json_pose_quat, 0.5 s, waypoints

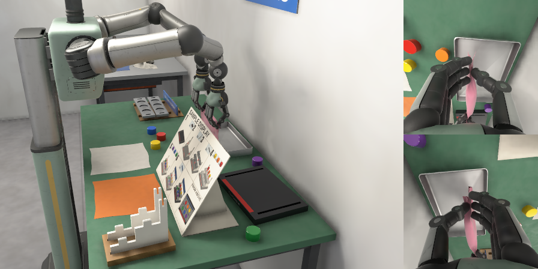R 580 -128 966, -1 -1 -100, -100 0 1, 0, tips 0 -10 143, 23 5 145, 0 8 146, -23 5 145. L 576 75 969, 0 0 -100, 100 1 0, 1, tips 0 9 143, 23 -7 146, 0 -10 146, -23 -6 146. Base. Camera 90 -1537 1617, 26 87 -43, 96 -28 1
{"right": {"position": [0.580, -0.128, 0.966], "rotation": [0.005, 0.709, -0.705, 0.000], "gripper": 0.000, "thumb": [0.000, -0.010, 0.143], "index": [0.023, 0.005, 0.145], "middle": [0.000, 0.008, 0.146], "ring": [-0.023, 0.005, 0.145]}, "left": {"position": [0.576, 0.075, 0.969], "rotation": [0.002, 0.703, 0.711, -0.001], "gripper": 0.001, "thumb": [0.000, 0.009, 0.143], "index": [0.023, -0.007, 0.146], "middle": [0.000, -0.010, 0.146], "ring": [-0.023, -0.006, 0.146]}, "base": [0.000, 0.000, 0.000]}

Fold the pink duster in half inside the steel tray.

{"right": {"position": [0.561, -0.128, 0.937], "thumb": [0.000, -0.009, 0.143], "middle": [0.000, 0.005, 0.146], "ring": [-0.023, 0.006, 0.145]}, "left": {"position": [0.558, 0.074, 0.940], "gripper": 0.000, "thumb": [0.000, 0.007, 0.142], "index": [0.023, -0.007, 0.145], "middle": [0.000, -0.007, 0.145], "ring": [-0.023, -0.007, 0.146]}}
